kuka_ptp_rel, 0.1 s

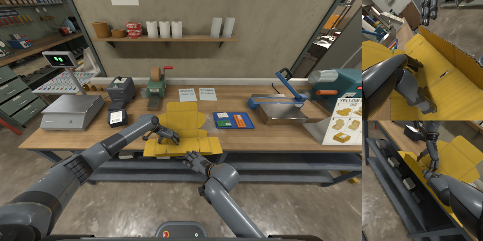R joints -21 25 -40 133 0 -62 16, 363 -72 922, 1 9 -100, 89 45 5, 28, tips 58 103 74, 33 142 96, 6 153 102, -22 143 98. L joints 39 35 -48 78 84 -61 -60, 570 83 877, 2 -2 -100, -1 100 -2, 96, tips 17 10 121, 29 -106 123, 6 -107 124, -18 -107 121. Torso joints 779. Base. Head 0 46. Camera 126 1 1536, 70 0 -71, 0 -100 0

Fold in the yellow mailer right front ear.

R: PTP_REL {A1 0.69, A2 -0.54, A3 2.70, A4 0.73, A5 2.53, A6 -2.80, A7 1.53}
R: GRIP(27.7)
L: GRIP(85.6)
